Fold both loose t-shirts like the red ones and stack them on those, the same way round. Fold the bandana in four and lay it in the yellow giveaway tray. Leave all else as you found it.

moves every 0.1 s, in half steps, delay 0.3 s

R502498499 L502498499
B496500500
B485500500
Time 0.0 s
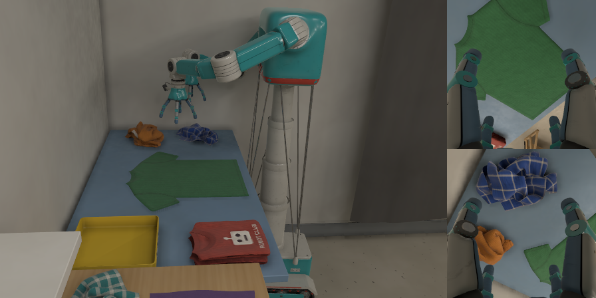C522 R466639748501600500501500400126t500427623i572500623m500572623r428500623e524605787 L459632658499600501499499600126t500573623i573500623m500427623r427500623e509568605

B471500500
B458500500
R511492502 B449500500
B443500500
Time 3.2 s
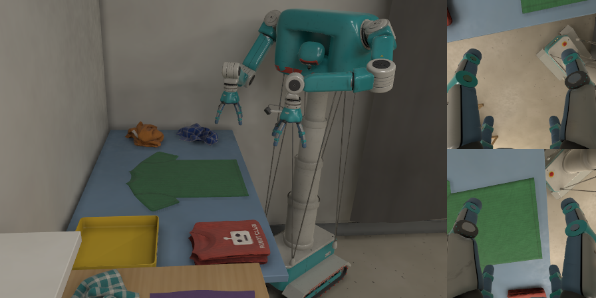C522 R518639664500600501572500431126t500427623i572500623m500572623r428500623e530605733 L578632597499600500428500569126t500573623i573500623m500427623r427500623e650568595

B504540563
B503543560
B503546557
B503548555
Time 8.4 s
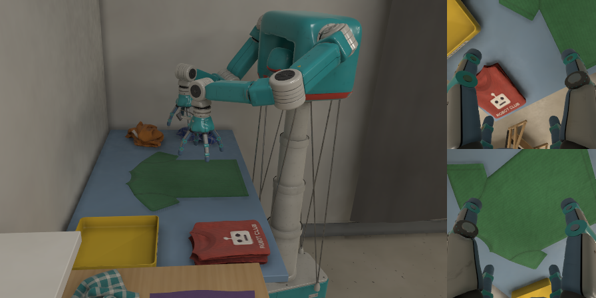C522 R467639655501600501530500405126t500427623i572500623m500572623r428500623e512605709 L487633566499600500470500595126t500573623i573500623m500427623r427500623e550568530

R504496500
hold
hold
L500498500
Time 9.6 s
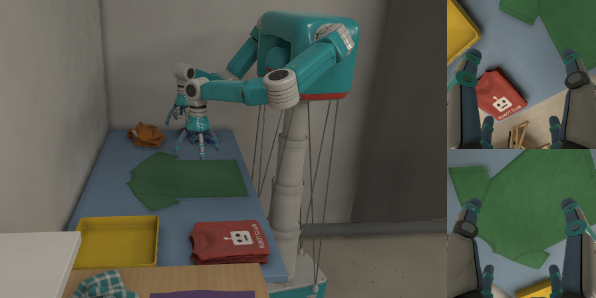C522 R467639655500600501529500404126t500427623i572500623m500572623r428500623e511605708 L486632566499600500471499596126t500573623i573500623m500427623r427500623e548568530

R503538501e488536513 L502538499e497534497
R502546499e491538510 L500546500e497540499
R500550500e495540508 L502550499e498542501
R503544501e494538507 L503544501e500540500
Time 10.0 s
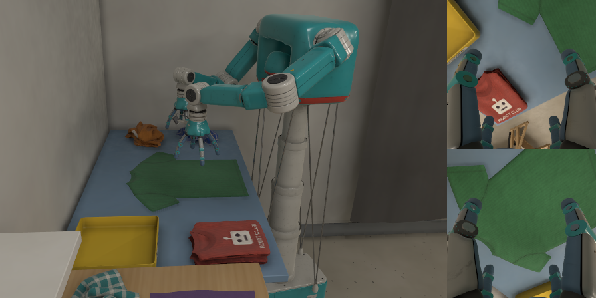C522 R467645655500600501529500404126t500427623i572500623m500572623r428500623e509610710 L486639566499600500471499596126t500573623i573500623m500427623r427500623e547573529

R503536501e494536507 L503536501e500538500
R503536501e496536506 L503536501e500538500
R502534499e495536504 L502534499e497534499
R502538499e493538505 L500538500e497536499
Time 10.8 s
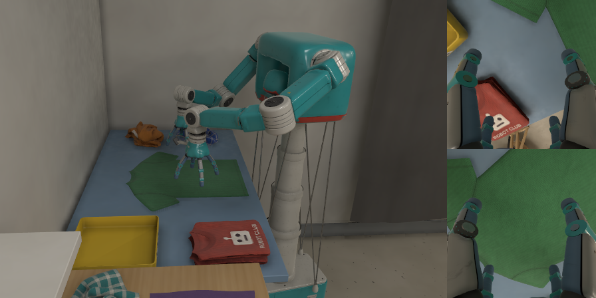C522 R467665655500600501529500404126t500427623i572500623m500572623r428500623e506626713 L486658566499600500471499596126t500573623i573500623m500427623r427500623e547590529

R502530499e490534506 L502530499e499534496
R502518499e489526504 L502518499e499524496
Re491510505
hold
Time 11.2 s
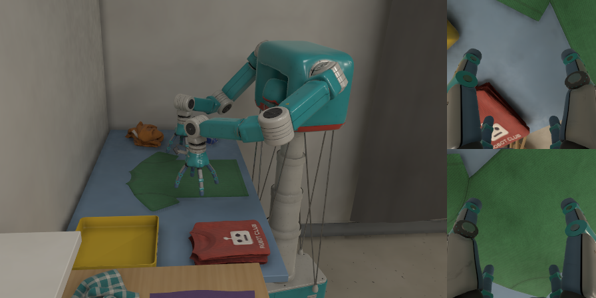C522 R467673655500600501529500404126t500427623i572500623m500572623r428500623e505634714 L486666566499600501471499596126t500573623i573500623m500427623r427500623e547598529

hold
L501500502
hold
hold
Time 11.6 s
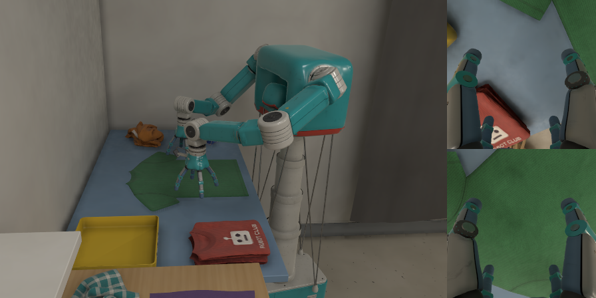C522 R467674655500600501529500404126t500427623i572500623m500572623r428500623e503635715 L486667566499600500471499596126t500573623i573500623m500427623r427500623e546599529

L503496501
Re498506501 Le499504498
R500496500e496510500 Le500506496
Re496514500 Le500510496
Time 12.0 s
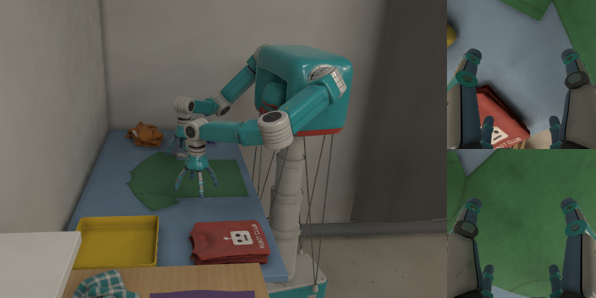C522 R467674655500600501529500404126t500427623i572500623m500572623r428500623e503635715 L486667566499600500471499596126t500573623i573500623m500427623r427500623e546599529

Re496516500 Le500510496
Re493520498 Le500512496
R503496501e491522499 Le500514494
Re490524497 L500496500e500516494
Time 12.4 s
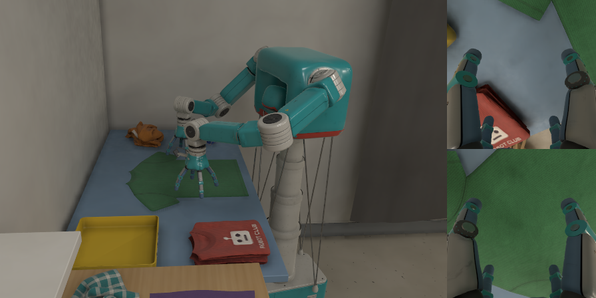C522 R467674655500600500529500404126t500427623i572500623m500572623r428500623e502638715 L486667566499600500471499596126t500573623i573500623m500427623r427500623e546601528

Re490526495 Le498518494
Re488526496 Le500520494
Re478518504 L502496499e500520494
Re466508513 Le498520494
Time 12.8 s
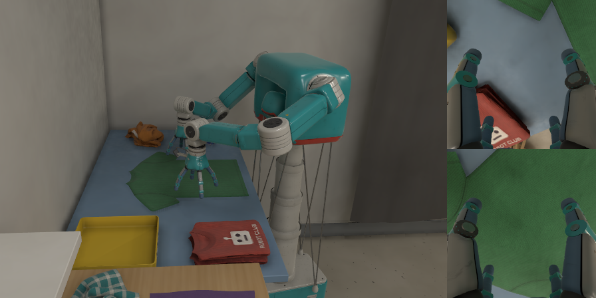C522 R467674655500600501529500404126t500427623i572500623m500572623r428500623e500643714 L486667566499600500471499596126t500573623i573500623m500427623r427500623e546604527

Re463504516 Le498520494
Re465502514 Le498522494
Re466502513 Le498522494
Re468502510 Le496524495
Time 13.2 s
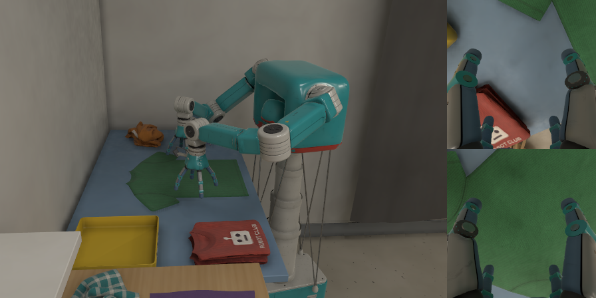C522 R467674655500600501529501404126t500427623i572500623m500572623r428500623e494645716 L486667566499600500471499596126t500573623i573500623m500427623r427500623e546609525

Re471504509 Le496522495
Re473504508 Le496522495
Re474506506 Le497524497
Re476506505 Le497524497
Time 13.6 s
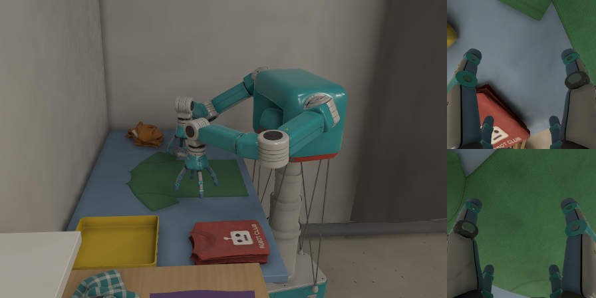C522 R467674655500600501529500404126t500427623i572500623m500572623r428500623e487646719 L486667566499600500471499596126t500573623i573500623m500427623r427500623e545614524

Re480506504 Le495522498
R503498501e482506503 Le495522498
Re484506502 L500498500e495520498
Re486506501 Le495516498
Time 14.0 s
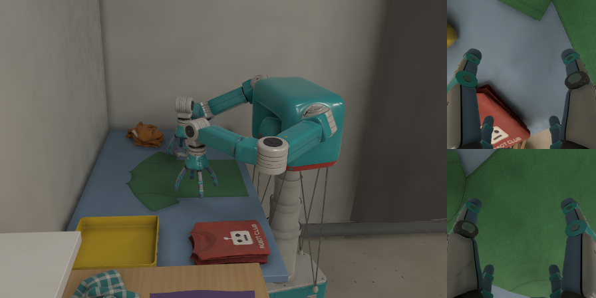C522 R467674655500600501529500404126t500427623i572500623m500572623r428500623e483647720 L486667566499600500471499596126t500573623i573500623m500427623r427500623e545617523

R502498499e487504501 Le497514499
Re490502502 L503498501e497512499
Le499510498
hold
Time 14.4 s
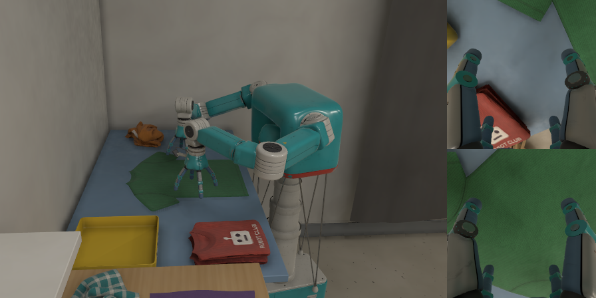C522 R467674655500600501529501404126t500427623i572500623m500572623r428500623e479648720 L486667566499600500471500596126t500573623i573500623m500427623r427500623e544622523

hold
hold
hold
hold
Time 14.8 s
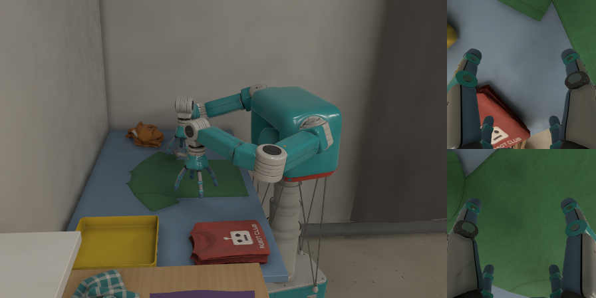C522 R467674655500600501529501404126t500427623i572500623m500572623r428500623e478648720 L486667566499600500471499596126t500573623i573500623m500427623r427500623e543623523

Li504500498r496500498
Li511500494r489500494
Li516500491r484500491
Li519500488r481500488
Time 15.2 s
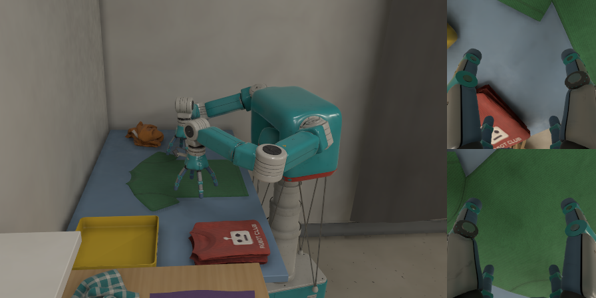C522 R467674655500600501529500404126t500427623i572500623m500572623r428500623e478648720 L486667566499600500471499596126t500573623i573500623m500427623r427500623e543623523

hold
Li508500494r492500494
hold
Li502500498r498500498
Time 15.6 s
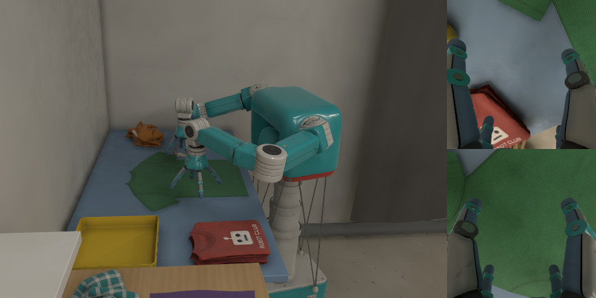C522 R467674655500600501529500404126t500427623i572500623m500572623r428500623e478649720 L486667566499600500471499596126t500573623i593500612m500427623r407500612e543623523

hold
Ri504500498r496500498
Ri512500494r488500494 Li502500498r498500498
Ri512500494r488500494
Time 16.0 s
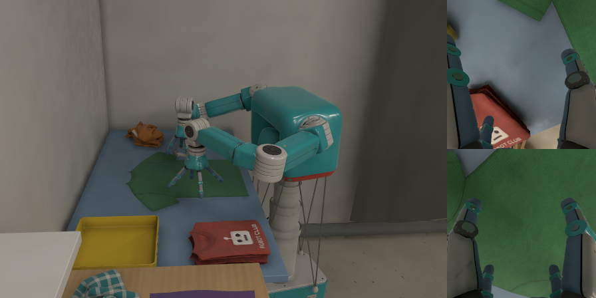C522 R467674655500600501529500404126t500427623i572500623m500572623r428500623e478649720 L486667566499600500471499596126t500573623i596500609m500427623r404500609e543623523

Ri515500491r485500491
Ri513500491r487500491
Ri511500492r489500492
Ri507500494r493500494
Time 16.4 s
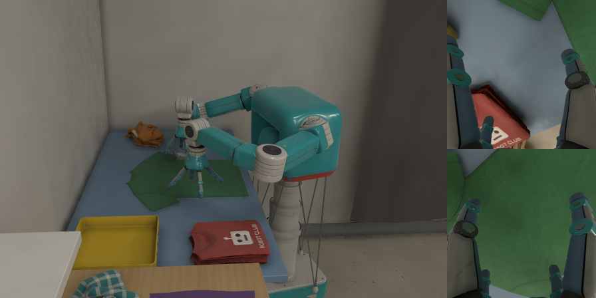C522 R467674655500600501529500404126t500427623i585500617m500572623r415500617e478649720 L486667566499600500471499596126t500573623i595500610m500427623r405500610e543623523

hold
Rt500504500m500496500 L501498502t500496500i501500499m500504500r499500499
R509500495500506500500t500512500m500488500e496496500 L496500501500496500500t500488500m500512500
R515500490500512500500t500512500e495494498 L493502503500490500500t500488500m500512500
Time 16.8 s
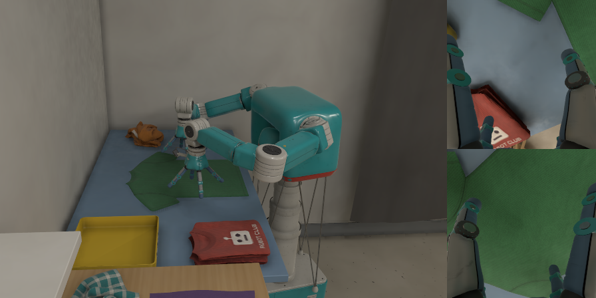C522 R467674655500600501529500404126t500427623i594500610m500572623r406500610e478649720 L486667566499600500471499596126t500573623i595500610m500427623r405500610e543623523

R519500488500514500500t500510499m500490499e498494494 L491502504500488500500t500490500i502500498m500511500r498500498
R522500485500516500500t500507500m500490500e498492490 L489502504500486500500t500493500m500511500
R526502484500518500500t500505500m500489500e496490491 L488506507500486500500t500495500m500511500
R527502481500520500500t500505500m500488500e495484491 L487506505500484500500t500495500m500511500
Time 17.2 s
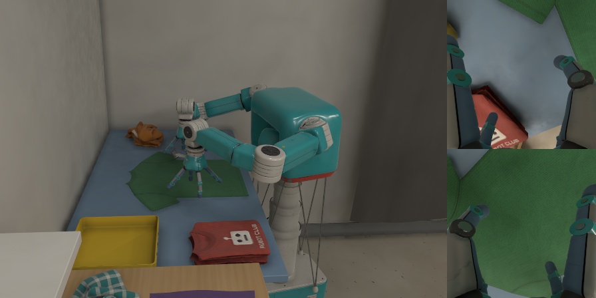C522 R469674653500600501522500402106t500440623i593500612m500560623r407500612e477647719 L484668567499600500466499594106t500560623i594500610m500440623r406500610e542624524

R527502481500522500500t500506500m500489500e495480491 L485504506500482500500t500494500m500511500
R530504478498524501500t500507500m500488500e494480490 L483506507500482500500t500493500m500511500
R532504477498526501500t500508500m500488500e494480485 L481508507500480500500t500492500m500512500
R534504476500528500500t500508500m500488500e495480482 L481508507500478500500t500492500m500512500
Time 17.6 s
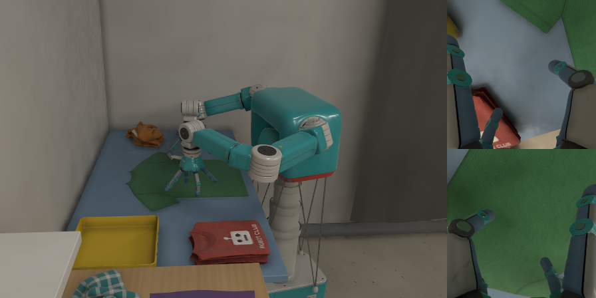C522 R474675649500600501509501400088t500446623i593500612m500548623r407500612e477645718 L481670567500600500456499590089t500554624i594500611m500451624r406500611e540625525

R535502474500528500500t500508500m500488500e496478478 L481506507499478503500t500492500m500512500
R539504472499530498500t500509500m500487500e497478475 L479508508499478503500t500491500m500513500
R539506472499530498500t500512500m500494500e498478473 L478508509500476500500t500488500m500506500
R540506471500532500500t500512500m500494500e499480470 L477508507500476500500t500487499m500506499
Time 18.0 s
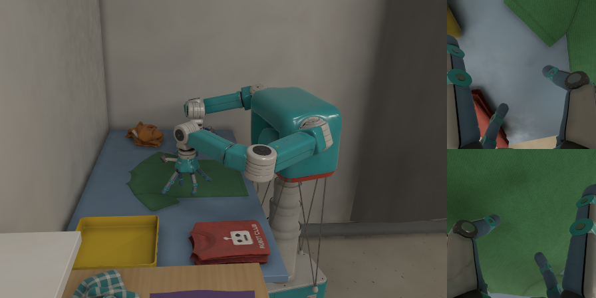C522 R480677644500600501489500401066t500456623i593500612m500535623r407500612e475641715 L477672569500600501443499582066t500544624i594500611m500465624r406500611e537626528

R540504471500532500500t500513500e502492467 L477510507500476500500t500487499
R540504471500532500500t500503499i503500497m500492498r497500497e505500464 L477510507500474500500t500494498i501500499m500513496r499500499
R540506471500534500500t500511496i501500499m500481492r499500499e505496464 L478510509500474500500t500498500i502500498m500501500r498500498
R542506471498534501500t500503500i502500498m500501500r498500498e505488464 L478510509498474501500t500495499m500507498
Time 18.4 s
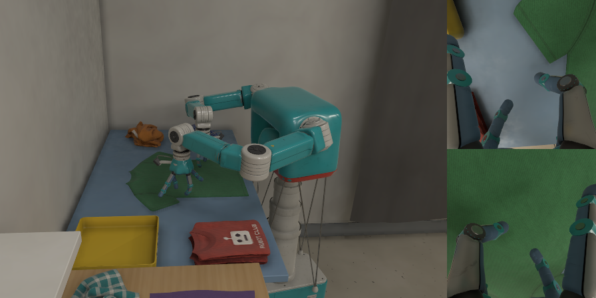C522 R490679637500600501464501407040t500471623i593500612m500525624r407500612e475636707 L471675571500600501427499569040t500528623i594500611m500475623r406500611e533628533

R542504469498534501500i502500498m500506502r498500498e507492463 L478510509498474501500t500486495i499500500m500516492r501500500
R542504469500534500500i502500498r498500498 L476510509500474500500t500499500i503500497m500500501r497500497
R542506469500534500500 L475510508500474500500t500504502i503500497m500492503r497500497
R540506471500534500500 L477508507500474500500i506500495r494500495
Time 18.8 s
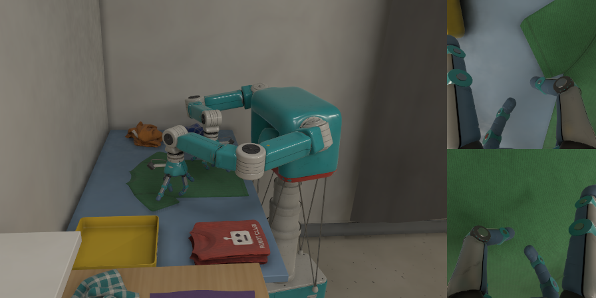C522 R498680630500600500441500419029t500477623i591500613m500519622r409500613e476634699 L466677572500600500415500553022t500520621i593500612m500485620r407500612e529629538

R540506471499534498500 L478508509501474502500m500493502
R540506471499532498500 L478508509499476503500i503500497r497500497
R539504472500530500500 L479508508498476501500r499500499
R537504473498530501500 L479508508500476500500
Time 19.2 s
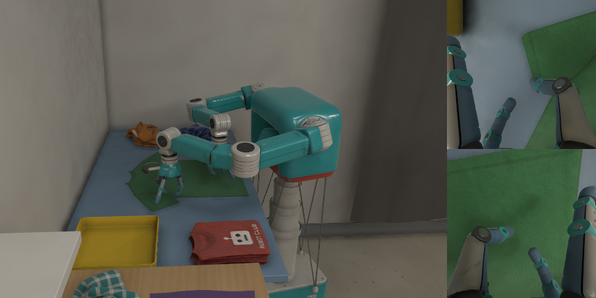C522 R507682624500600500423500437034t500476623i590500614m500524623r410500614e479636690 L460680574500600501406500535032t500524623i595500610m500478623r405500610e526630543

R537504475498530501500 L479508508500478500500i501500499
R536504475500528500500 L481508507500480500500
R532504477500526500500 L483506507500480500500
R530504478500524500500 L482506505498480501500
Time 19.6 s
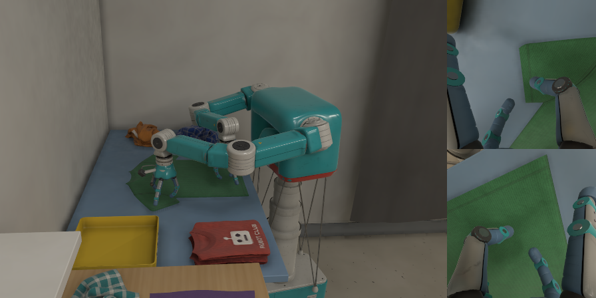C522 R515684618500600500410500456034t500476623i590500614m500524623r410500614e483638682 L455683576500600500402500518034t500524623i596500609m500477623r404500609e522631549

R529504480500522500500 L483504507498482501500
R528502483500520500500 L487504505500484500500
R526502484500520500500 L489504504500486500500
R522502485500518500500 L487504505501486502500
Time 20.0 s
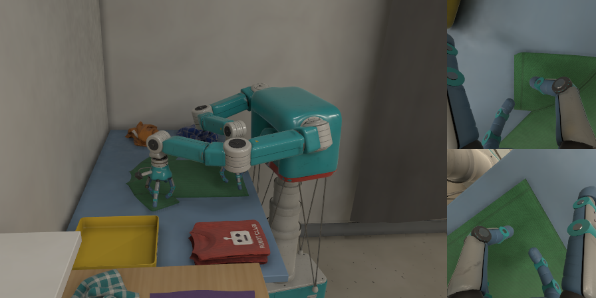C522 R521685613500600500404500473034t500476623i590500614m500524623r410500614e487640676 L451685577500600500400500503034t500524623i596500608m500477623r404500609e520631555

R520500486500516500500 L489502504499488503500
R517500489500514500500 L491502505498490501500
R510500494
L500498500500498500500
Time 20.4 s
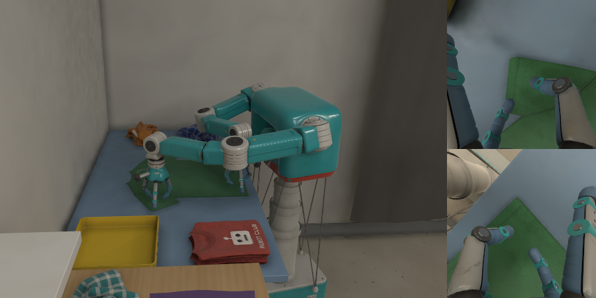C522 R526686609500600500401500487034t500476623i590500614m500524623r410500614e491641671 L448686578500600500400500493034t500524623i596500608m500477623r404500609e518631559

L502496499
hold
hold
hold
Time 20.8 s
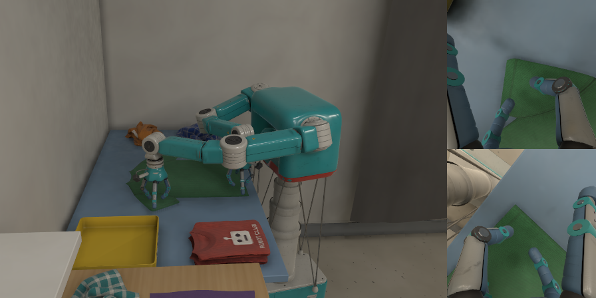C522 R527686608500600500400500490034t500476623i590500614m500524623r410500614e491641670 L448686578500600500400500490034t500524623i596500608m500477623r404500609e518631561

R503496501 L503496501
R503494501 L503494501
hold
hold
